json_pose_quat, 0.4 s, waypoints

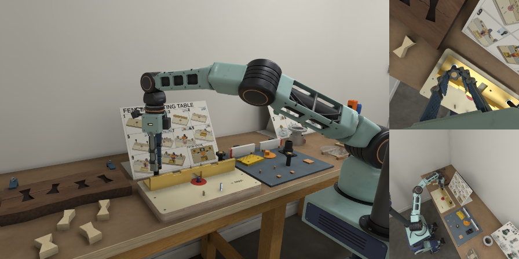R 503 436 104, 0 0 -100, 75 -66 0, 33. Base. Camera -291 760 474, 82 -50 -28, -51 -86 2
{"arm": {"position": [0.503, 0.436, 0.104], "rotation": [0.001, -0.912, -0.410, 0.000], "gripper": 0.033}, "base": [0.000, 0.000, 0.000]}

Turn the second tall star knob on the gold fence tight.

{"arm": {"position": [0.504, 0.436, 0.105], "rotation": [0.001, -0.961, -0.277, 0.000], "gripper": 0.048}}
